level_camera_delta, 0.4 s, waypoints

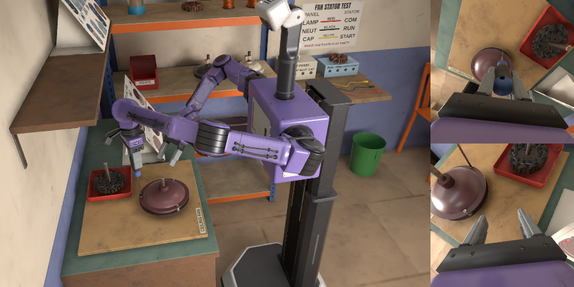R -217 902 1258, -47 71 -52, -74 0 68, 66. L -290 769 1059, 2 100 1, -51 0 86, 33. Base. Camera 988, -1 55 84, 100 1 0

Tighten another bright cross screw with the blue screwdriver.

R500500500 L500502500501619500467 B500500500
